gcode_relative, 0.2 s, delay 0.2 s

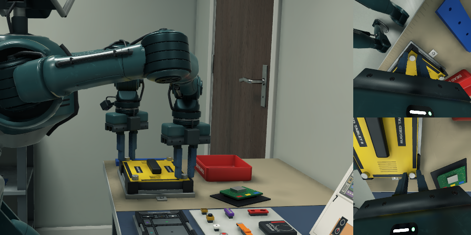R 421 -93 57, 0 -1 -100, 98 22 0, 23. L 299 106 56, 1 1 -100, 90 44 1, 23. Base. Camera 160 -1318 371, 19 97 -14, 98 -19 3

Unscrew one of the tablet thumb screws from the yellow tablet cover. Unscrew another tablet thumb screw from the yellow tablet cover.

T1 G91 G1 X0.0 Y0.0 Z0.0 A0.0 B0.1 C-0.2 S7.9
T2 G91 G1 X0.0 Y0.0 Z0.0 A0.0 B-0.1 C-0.4 S7.9
